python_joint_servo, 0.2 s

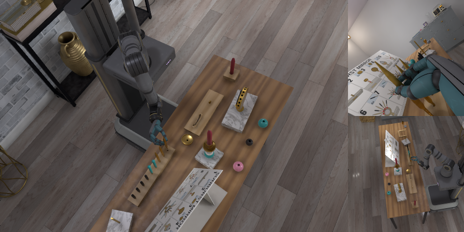R joints 40 56 5 129 13 -95 87, 420 -285 878, 97 -23 0, -23 -97 0, 8, tips 13 30 105, 19 51 106, 3 50 105. Torso joints 538. Base. Camera 851 -629 2103, -33 34 -88, 83 55 -10
arm.servo_j([0.706, 0.979, 0.088, 2.244, 0.224, -1.666, 1.517])
arm.gripper.move(0.008)
arm.move_thumb(0.013, 0.030, 0.105)
arm.move_index(0.019, 0.051, 0.106)
arm.move_middle(0.003, 0.050, 0.105)
torso.move(0.538)
base.move(0.000, 0.000, 0.000)

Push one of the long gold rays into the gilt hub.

arm.servo_j([0.660, 0.835, 0.172, 2.353, 0.345, -1.646, 1.440])
arm.gripper.move(0.000)
arm.move_thumb(0.013, 0.034, 0.104)
arm.move_index(0.018, 0.048, 0.106)
arm.move_middle(0.003, 0.048, 0.105)
base.move(0.000, 0.000, 0.001)
